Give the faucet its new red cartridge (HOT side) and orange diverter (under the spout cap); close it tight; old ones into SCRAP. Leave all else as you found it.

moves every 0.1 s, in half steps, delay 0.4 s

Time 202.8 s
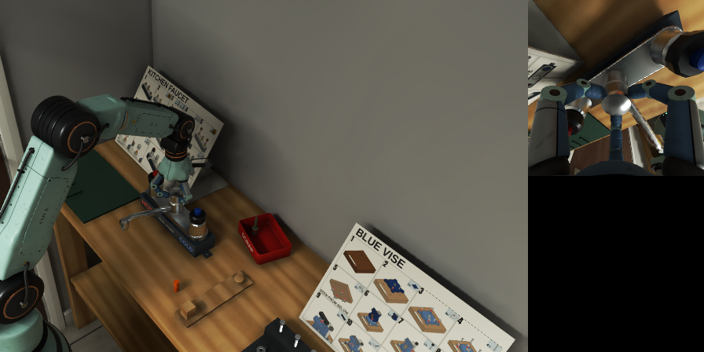C539 R463752528500600500463500407037t500474633i523513633m477513633e417653464

R500498500500394500500i492495495m510495495
R500498500500388502500t500507496i490494494m511494493
R500498500500390502500t500508496i489493494m513494493
R500500500500392500500t500509495i488493493m513493492
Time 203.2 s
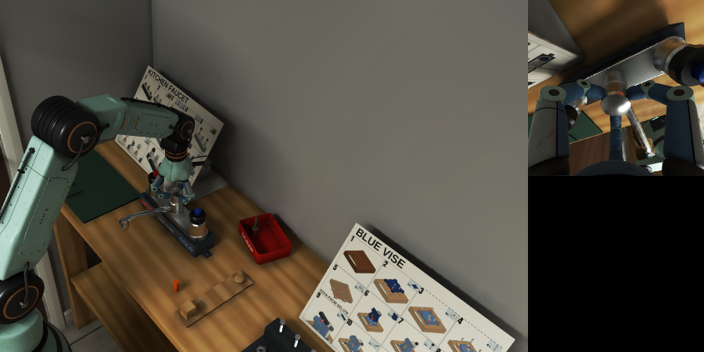C539 R463752528500600500485500401034t500475632i521513632m478512632e417653464

R500498500500390500500
R500498500500390500500
R500498500500392500500
R500498500500390500500
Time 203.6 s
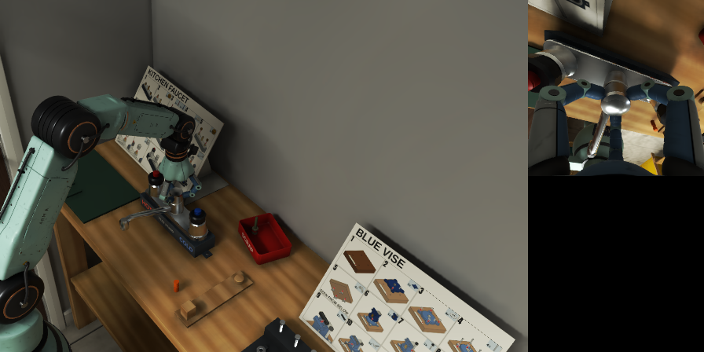C539 R463752528500600500563500423034t500475632i521513632m478512632e417653464

R500498500500390500500
R500498500500390500500
R500498500500390500500
R500498500500390500500
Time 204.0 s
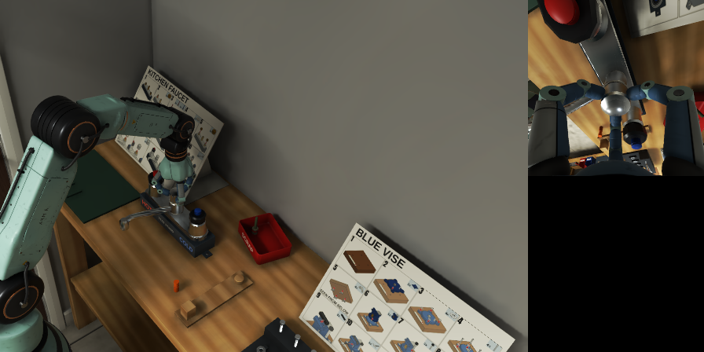C539 R463752528500600500600500494034t500475632i521513632m478512632e417653464

R502498500498392500500
R502498500498390500500
R502498500500390502500
R502498500500388502500
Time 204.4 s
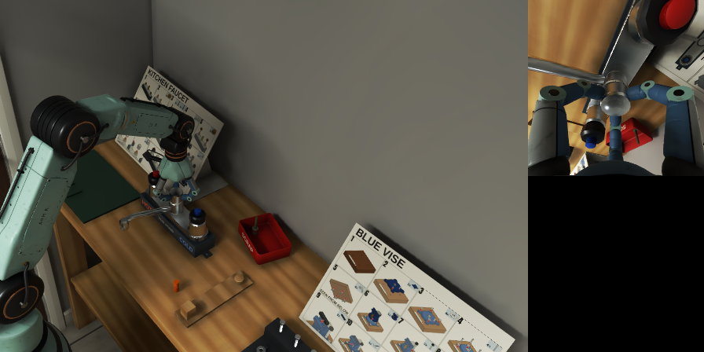C539 R463752528500600501572499570034t500475632i521513632m478512632e417653464

R502498500500390500500i489492493m513494492
R500498500500390500500
R502498500500390500500
R502498500500390500500
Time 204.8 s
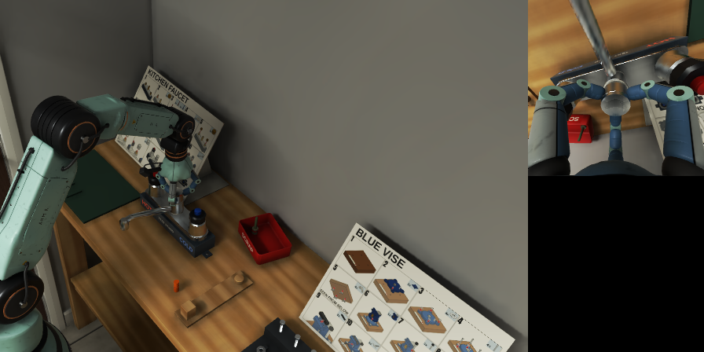C539 R463752528500600500497500600034t500475632i521513632m478512632e417653464

R502498500500392500500
R500498500500390500500
R500498500500392500500
R502498500500390500500
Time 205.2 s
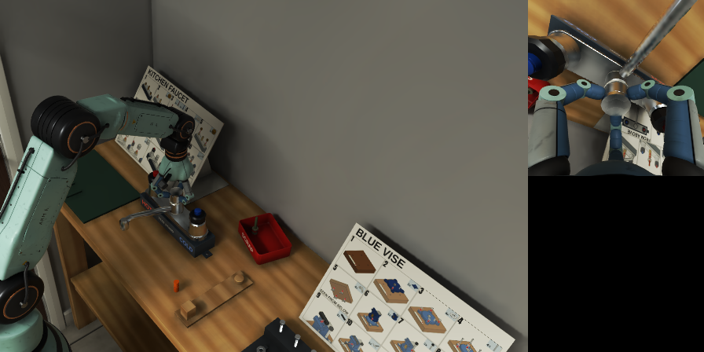C539 R463752528500600500424500565034t500475632i521513632m479512632e417653464

R502498500500390500500
R500498500500398500500
R500498500500436500500
R502498500500478500500
